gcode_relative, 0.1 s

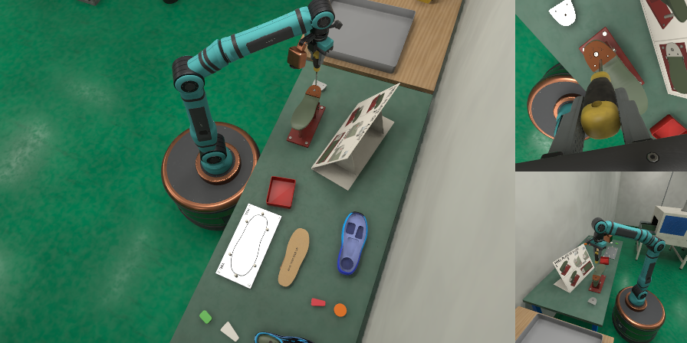R 540 248 365, 0 -3 -100, 87 -50 1, 31. Base. Camera 750 -811 1588, -21 38 -90, 95 31 -9

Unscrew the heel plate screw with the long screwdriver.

G91 G1 X-0.2 Y0.6 Z0.1 A0.0 B0.0 C0.0 S21.6
